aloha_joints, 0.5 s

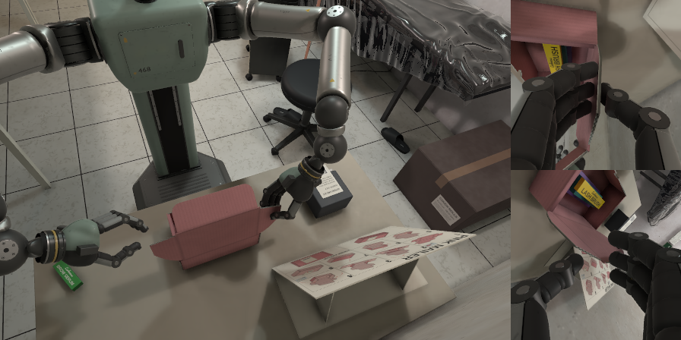R joints 117 45 -131 76 -23 67 20, 627 -188 230, -9 80 -59, -71 36 60, 26, tips 0 -22 145, 23 21 147, 0 21 146, -23 21 146. L joints 113 40 -120 83 -43 37 -28, 654 149 167, 11 -56 -82, 99 9 7, 0, tips 0 8 144, 23 -6 146, 0 -7 146, -23 -9 145. Torso joints 655. Base. Camera 970 -94 898, -51 28 -81, 39 92 7
[1.976, 0.693, -2.090, 1.455, -0.754, 0.646, -0.490, 0.00, 0.000, 0.008, 0.144, 0.023, -0.006, 0.146, 0.000, -0.007, 0.146, -0.023, -0.009, 0.145, 2.047, 0.779, -2.281, 1.335, -0.406, 1.170, 0.352, 0.20, 0.000, -0.022, 0.145, 0.023, 0.021, 0.147, 0.000, 0.021, 0.146, -0.023, 0.021, 0.146, 0.655, 0.000, 0.000, 0.000]

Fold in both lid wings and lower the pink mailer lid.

[1.974, 0.694, -2.090, 1.457, -0.752, 0.643, -0.490, 0.00, 0.000, -0.012, 0.133, 0.023, 0.005, 0.141, 0.000, 0.006, 0.140, -0.023, 0.001, 0.141, 2.155, 0.752, -2.295, 1.428, -0.609, 0.980, -0.029, 0.21, 0.000, -0.022, 0.145, 0.023, 0.022, 0.147, 0.000, 0.021, 0.146, -0.023, 0.022, 0.147, 0.656, 0.000, 0.000, 0.000]
